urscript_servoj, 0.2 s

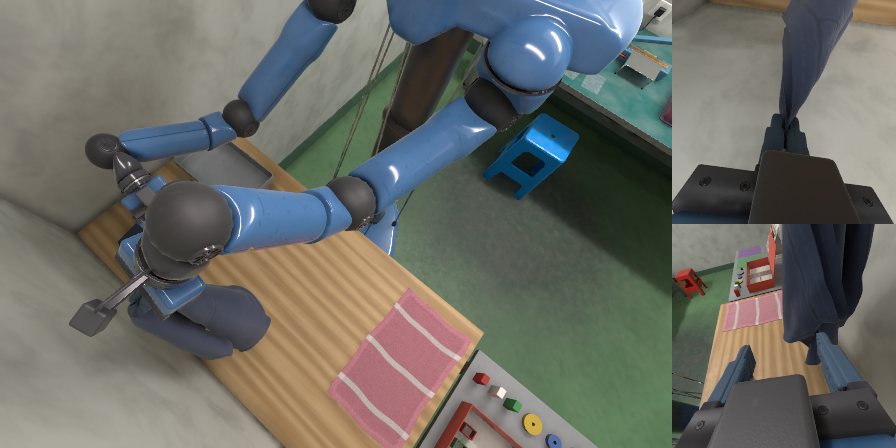R joints 12 45 70 70 -107 -70, 666 -138 458, 6 90 -42, 100 -7 0, 76. L joints -12 79 64 9 -110 -168, 761 36 699, 50 -25 -83, 15 97 -20, 7. Torso joints 820. Base. Camera 661 252 1178, -32 -18 -93, -66 75 8
servoj([0.2128, 0.7837, 1.2206, 1.2196, -1.8752, -1.2211]) # right
rq_move(50) # right
servoj([-0.2135, 1.3846, 1.1143, 0.1516, -1.9202, -2.9279]) # left
rq_move(235) # left
set_torso([0.820])
set_base([0.000, 0.000, 0.0000])

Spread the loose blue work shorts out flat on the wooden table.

servoj([0.2129, 0.7830, 1.2226, 1.2200, -1.8759, -1.2202]) # right
servoj([-0.2137, 1.3849, 1.1170, 0.1518, -1.9224, -2.9279]) # left
rq_move(237) # left
set_base([0.000, 0.000, -0.0001])
